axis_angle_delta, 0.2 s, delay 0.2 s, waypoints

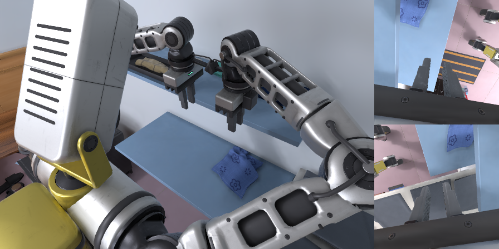R 399 -125 502, 13 0 -99, 99 -1 13, 22. L 402 40 502, 13 -1 -99, -99 2 -13, 22. Base. Camera -29 -334 873, 58 52 -63, 65 -76 -3

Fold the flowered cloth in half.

right position: 0.0 0.0 -3.9
left position: 0.0 0.0 -3.9
